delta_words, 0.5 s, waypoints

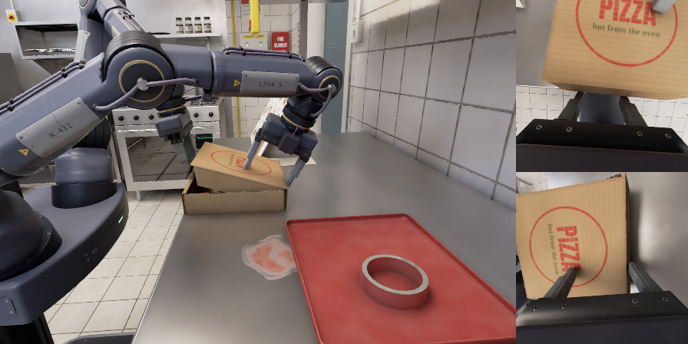R 16 220 621, -44 88 19, 90 44 4, 91. L -173 211 679, 19 98 1, 4 0 -100, 61. Base. Camera 1170, -1 33 94, 100 4 0

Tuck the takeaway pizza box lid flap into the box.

R left 1 up 1 away 1 tipaway 0 close 1 L right 13 down 2 ccw 1 tipright 3 open 1 B500500500
